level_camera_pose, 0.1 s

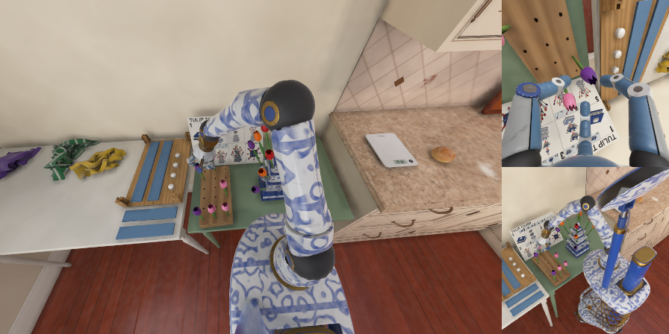R -228 624 456, -38 92 14, -75 -39 53, 51, tips 0 -33 146, 29 17 147, -29 16 147. Base. Camera 866, 0 82 57, 100 0 0
R443656364462592514425461553051t500500500i500500500m500500500 B500500500

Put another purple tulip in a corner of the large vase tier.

R442657364461591515426459553050i499500500
